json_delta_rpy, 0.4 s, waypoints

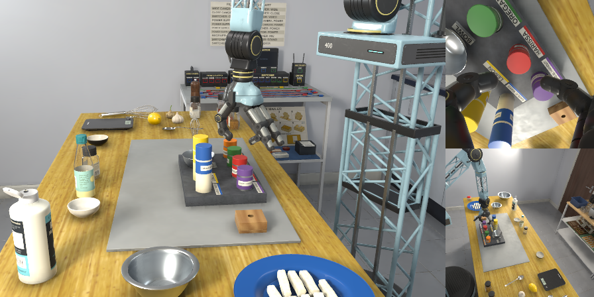R 541 4 1060, 0 0 -100, -48 88 0, 58, tips 0 -42 165, 30 116 165, 0 39 167, -30 115 165. Base. Camera 1219 1116 1455, -46 -83 -31, -88 48 2

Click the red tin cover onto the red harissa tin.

{"arm": {"position": {"x": 0.2, "y": 0.3, "z": 102.7}, "rotation": {"roll": -0.1, "pitch": 0.6, "yaw": 0.1}, "grip": 0.42, "thumb": {"thumb_x": 0.0, "thumb_y": -2.5, "thumb_z": 3.4}, "index": {"index_x": 0.0, "index_y": 8.6, "index_z": -7.6}, "middle": {"middle_x": 0.0, "middle_y": 2.3, "middle_z": 3.4}, "ring": {"ring_x": 0.0, "ring_y": 8.7, "ring_z": -7.4}}, "base": {"forward": 0.1, "left": 0.0, "turn_left": 0.0}}
